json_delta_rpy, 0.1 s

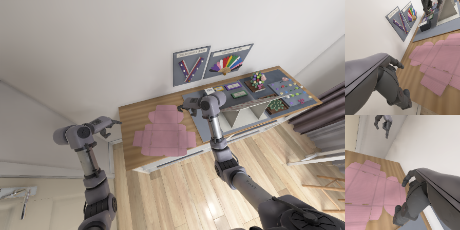R 541 -219 1030, 6 7 -100, 69 72 9, 33, tips 16 12 112, 24 78 110, 5 44 74, -11 40 66, -27 37 59. L 570 223 1029, 6 -7 -100, -69 72 -9, 41, tips 16 -15 112, 25 -99 126, 5 -44 74, -11 -40 66, -27 -37 60. Base. Camera 222 -21 1651, 46 -15 -87, -32 -95 0

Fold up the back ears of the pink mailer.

{"right": {"position": {"x": 6.8, "y": 6.3, "z": -0.5}, "rotation": {"roll": 0.0, "pitch": -0.7, "yaw": 2.4}, "grip": 0.28, "thumb": {"thumb_x": 0.0, "thumb_y": 1.7, "thumb_z": -0.3}, "index": {"index_x": -0.1, "index_y": -2.6, "index_z": 0.5}}, "left": {"position": {"x": -0.7, "y": -8.2, "z": 0.0}, "rotation": {"roll": 0.1, "pitch": -0.4, "yaw": -2.2}, "grip": 0.42, "thumb": {"thumb_x": 0.0, "thumb_y": -3.0, "thumb_z": -1.7}, "index": {"index_x": -0.4, "index_y": 3.6, "index_z": 0.0}}}
